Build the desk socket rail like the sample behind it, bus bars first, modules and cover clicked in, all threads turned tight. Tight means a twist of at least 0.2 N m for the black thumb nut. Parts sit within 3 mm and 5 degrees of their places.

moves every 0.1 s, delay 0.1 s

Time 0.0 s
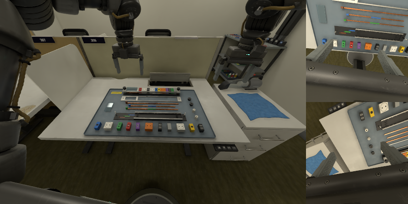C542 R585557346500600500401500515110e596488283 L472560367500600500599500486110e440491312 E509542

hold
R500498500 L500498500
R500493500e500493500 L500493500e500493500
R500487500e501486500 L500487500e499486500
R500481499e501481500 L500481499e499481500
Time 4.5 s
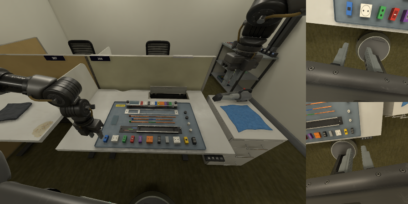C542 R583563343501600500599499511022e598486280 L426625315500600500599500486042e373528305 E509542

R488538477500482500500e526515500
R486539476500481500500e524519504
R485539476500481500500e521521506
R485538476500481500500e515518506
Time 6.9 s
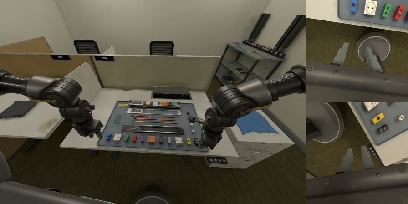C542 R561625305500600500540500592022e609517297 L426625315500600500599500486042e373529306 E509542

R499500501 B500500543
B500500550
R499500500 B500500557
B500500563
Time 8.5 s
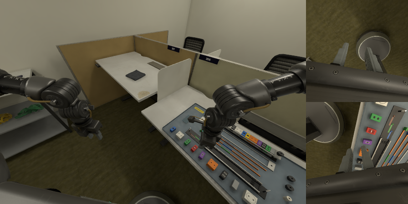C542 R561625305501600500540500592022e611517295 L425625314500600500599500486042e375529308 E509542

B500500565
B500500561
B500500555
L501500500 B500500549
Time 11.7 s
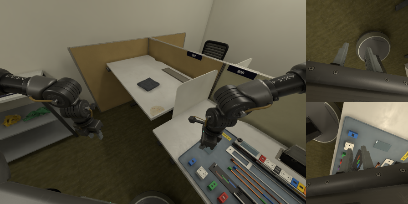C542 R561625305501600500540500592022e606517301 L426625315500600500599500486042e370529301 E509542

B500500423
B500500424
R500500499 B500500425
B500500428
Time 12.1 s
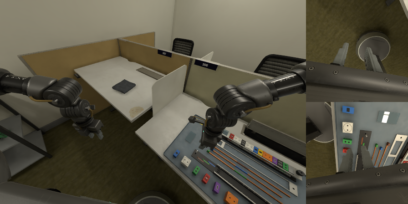C542 R561625305501600500540500592022e609517298 L426625315500600500599500486042e373529305 E509542

B500500433
B500500440
B500500447
B500500457
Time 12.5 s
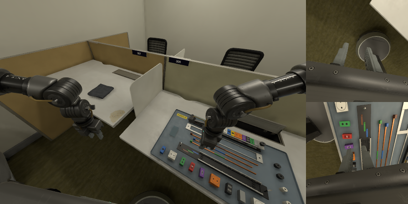C542 R561625305500600500540500592022e607517300 L426625315500600500599500486042e371529302 E509542

L499500499 B500500466
L499500499 B500500477
B500500488
R498499501 L498500499
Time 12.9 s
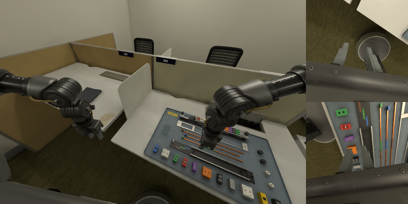C542 R561625305500600500540500592022e608517298 L426625315500600500599500486042e373529305 E509542

hold
R499500500
hold
hold
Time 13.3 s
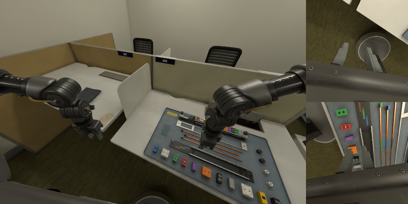C542 R561625305501600500540500592022e609517298 L426625315500600500599500486042e373529305 E509542

hold
hold
hold
E492502
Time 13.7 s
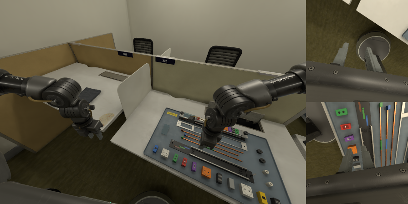C542 R561625305501600500540500592022e608517298 L426625315500600500599500486042e372529305 E509542

E469507
E436515
E403523
E382528
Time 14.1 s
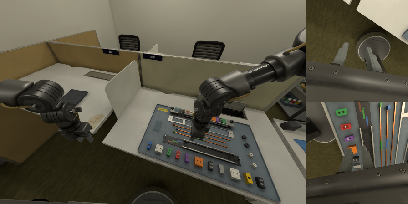C545 R547624314501600500524500597022e595516315 L412624302500600500600500502042e361528283 E499544

E378529
E390526
E419519
hold
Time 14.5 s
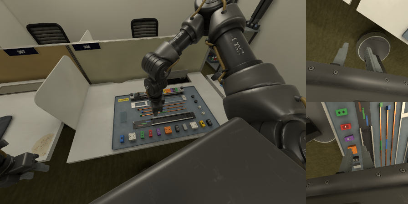C551 R504622327501600500479500598022e546514349 L388622256500600500589500546042e350525217 E473551

hold
hold
hold
hold
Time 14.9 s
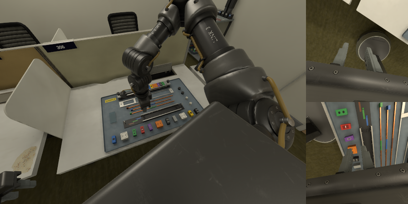C553 R488621327500600500464500593022e526513355 L385621239500600500581500559042e354524194 E464553

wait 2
R494506505
R487513511e495519506
R479520518e492530508
R473526523e488530506
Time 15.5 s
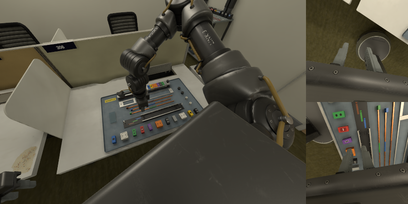C553 R484625330501600500464500593022e525517356 L385621239500600500580500559042e354524194 E464553

R471528525e483526502
R471528525500501501500e481523499
R471528525
R471528524
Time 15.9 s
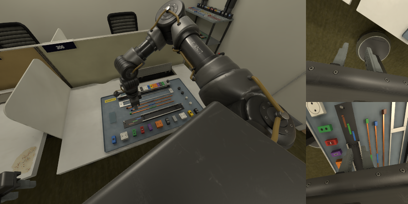C553 R471637340501600500465501594022e518529357 L385621239500600500580500559042e354524194 E464553

R470528525
R471528525e479533494
R471528525e479535492
R472527524
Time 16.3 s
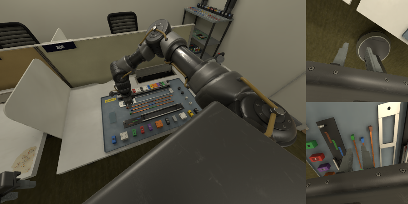C553 R459649351501600499465501594022e509541355 L385621239500600500580500559042e354524194 E464553

R477522520
R483515514
R491507507501501501500
R497502502e499506500
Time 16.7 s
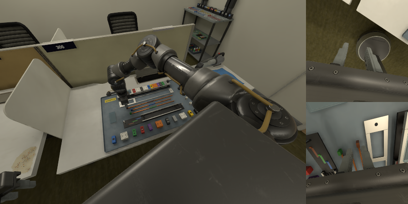C553 R450658359500600500465501594022e500551351 L385621239500600500580500559042e354524194 E464553

R500500501
R501500500500500500500
R500502500
R500511500
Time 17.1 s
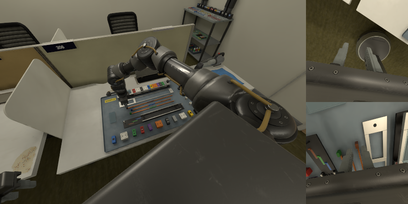C553 R449658359500600500466500594022e500553351 L385621239500600500580500559042e354525194 E464553

R501521500
R501521500
R500515500
R500507500
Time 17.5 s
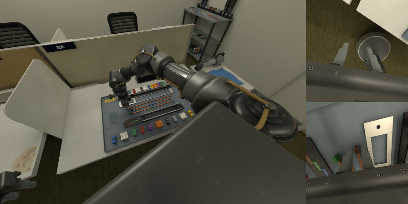C553 R450666359500600500466500594022e499558349 L385621239500600500580500559042e354524194 E464553

hold
hold
R500500500500500500478
hold
R500500500
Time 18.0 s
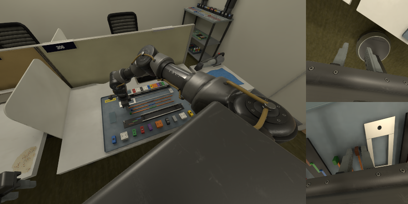C553 R450667359500600500466500594022e498560349 L385621239500600500580500559042e354524194 E464553

hold
hold
hold
R500498500
R500492500
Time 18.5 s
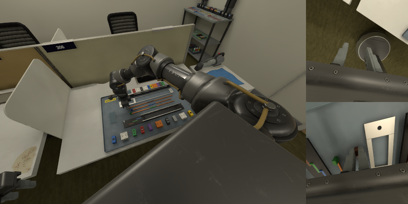C553 R450667359500600500466500594008e498560349 L385621239500600500580500559042e354524194 E464553

R501486501
R501480500
R500477499
R500480500
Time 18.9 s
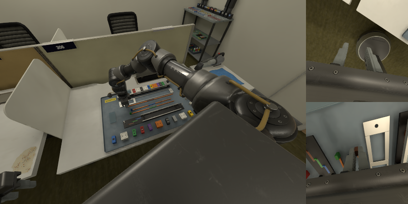C553 R450662359500600500466500594008e500556350 L385621239500600500580500559042e354524194 E464553

R501486500
R501493500
R500498500500500499500
hold
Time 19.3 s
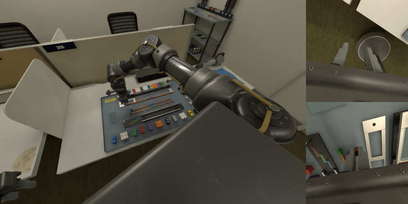C553 R450655359500600500466500594008e501551351 L385621239500600500580500559042e354524194 E464553

hold
R503493489
R507488476
R512490463
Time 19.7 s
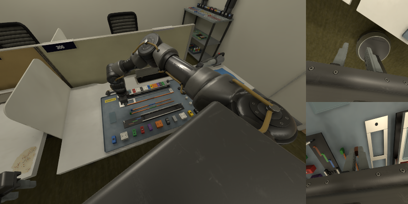C553 R450655357500600500466500594008e502550351 L385621239500600500580500559042e354524194 E464553

R515498453
R515504449
R515509450
R512513459
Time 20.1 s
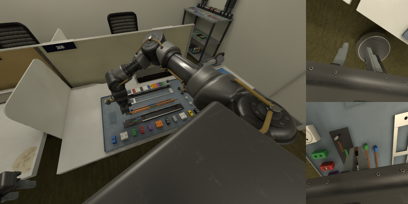C553 R456653339500600500466500594008e504549353 L385621239500600500580500559042e354525194 E464553

R509516470
R505510485
R502503495
hold
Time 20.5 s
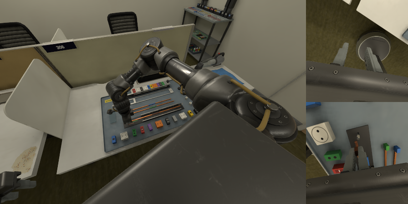C553 R460658325500600500466500594008e502554352 L385621239500600500580500559042e354524194 E464553

hold
R500507500
R501513500501500499500
R501514500
R500511501
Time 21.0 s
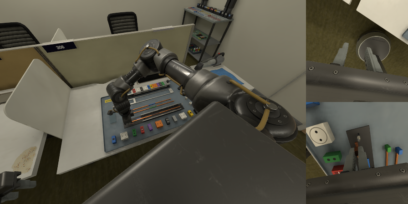C553 R460661325500600500466500594008e502556352 L385621239500600500580500559042e354524194 E464553

R500508500
R501505499
hold
hold
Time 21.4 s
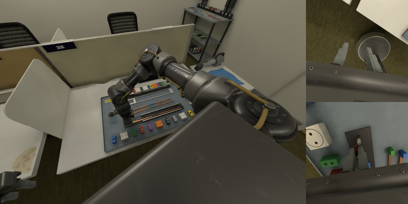C553 R460665325500600500466500594008e501559351 L385621239500600500580500559042e354524194 E464553

hold
R500500500500500500512
Re497496499
hold
hold
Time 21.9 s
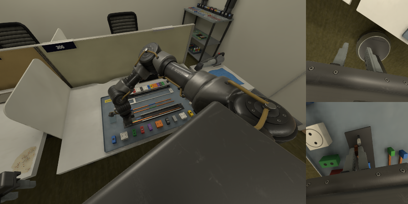C553 R460665325500600500466500594008e501558351 L385621239500600500580500559042e354524194 E464553

hold
hold
R500493500
R500482500
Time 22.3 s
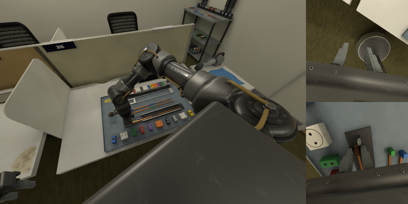C553 R460665325500600500466500594020e501558351 L385620239500600500580500559042e354524194 E464553

R500475506500500500503
R499473515
R498480527
R498492540
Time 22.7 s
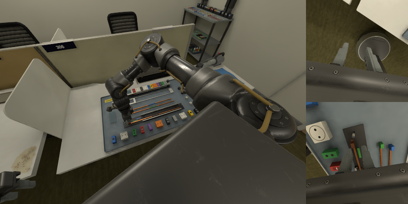C553 R459654330500600500465500594023e503550353 L385620239500600500580500559042e354524194 E464553

R498504542
R498513534
R499514521
R499507508
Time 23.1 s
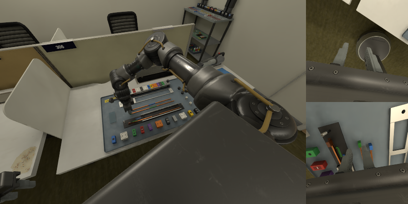C553 R458657345501600500466500594023e507550354 L385620238500600500580500559042e354524194 E464553

hold
hold
hold
R500502500500500500494
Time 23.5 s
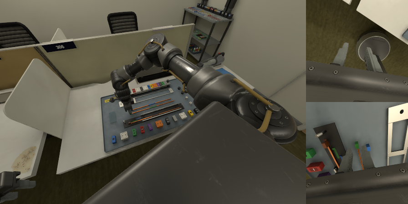C553 R458658346500600500466500594023e507551355 L385620239500600500580500559042e354524194 E464553

R500505500
R501513499
R501519499
R500518500
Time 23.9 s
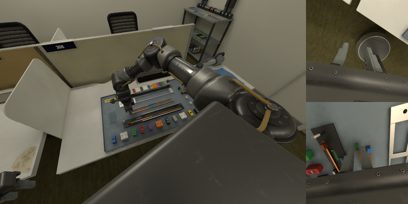C553 R458662346501600500466500594017e506553354 L385620239500600500580500559042e354524194 E464553

R500513500
R500507500
hold
hold
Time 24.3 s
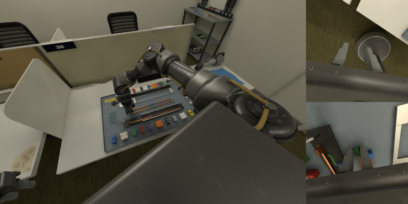C553 R458666346500600500466500594017e505558353 L385620239500600500580500559042e354524194 E464553

R501499500500500501483
hold
R500500500500500500500
hold
R500499500
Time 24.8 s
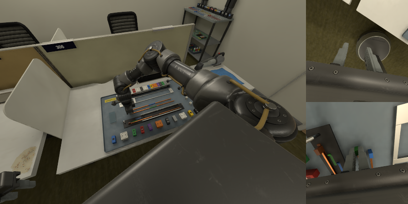C553 R458666346500600500466500594008e506558354 L385620239500600500580500559042e354524194 E464553

R500493500
R500486500
R500480500
R501477500
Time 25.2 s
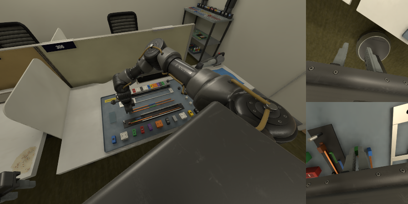C553 R458663346499600500466500594008e507556354 L385620239500600500580500559042e354524194 E464553

R500479500
R500486500
R500493500
hold
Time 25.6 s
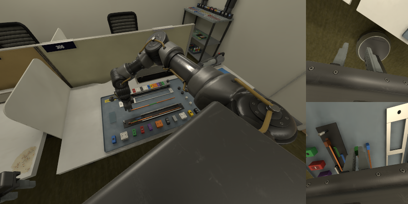C553 R458655346499600500466500594008e508550355 L385620239500600500580500559042e354524194 E464553

hold
R501500500
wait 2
R504494492
R508489484
R513495474
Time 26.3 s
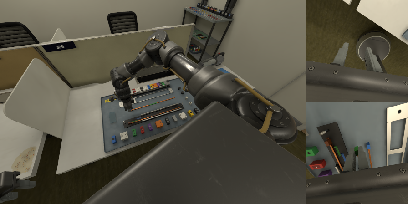C553 R459654345499600500466500594008e509549355 L385620239500600500580500559042e354524194 E464553

R516505468e499502500
R514513472
R510516479
R505511489500500498500
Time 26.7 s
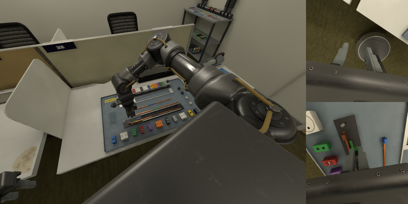C553 R465656333499600500466500594008e509550356 L385621239500600500580500559042e354525194 E464553

R502503497
hold
hold
hold
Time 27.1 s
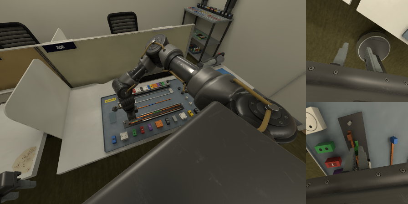C553 R466658330501600500466500594008e508552355 L385621239500600500580500559042e354525194 E464553

hold
R500507500500500500500
R500513500
R500514500
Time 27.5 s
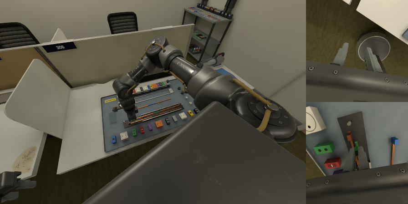C553 R466661330500600500466500594008e508553355 L385621239500600500580500559042e354524194 E464553

R500511500
R501508500
R500504500
hold
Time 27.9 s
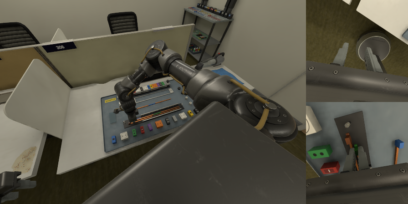C553 R466665330500600500466500594008e508558355 L385621239500600500580500559042e354525194 E464553

R500500499
hold
hold
R500501500500499500512
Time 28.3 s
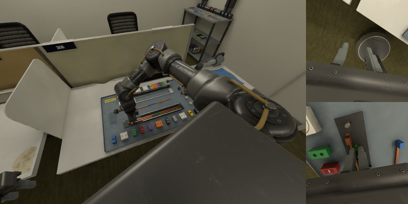C553 R466665330500600500466500594008e508558355 L385621239500600500580500559042e354525194 E464553

hold
R501500500500500500500
hold
R500499500
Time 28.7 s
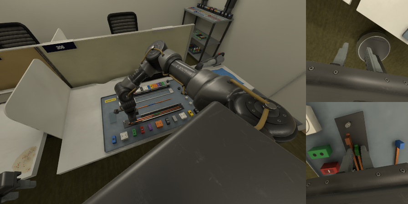C553 R466665330500600500465500594020e508558355 L385621239500600500580500559042e354525194 E464553

R500489500
R500477501
R498472508500500500503
R496475516
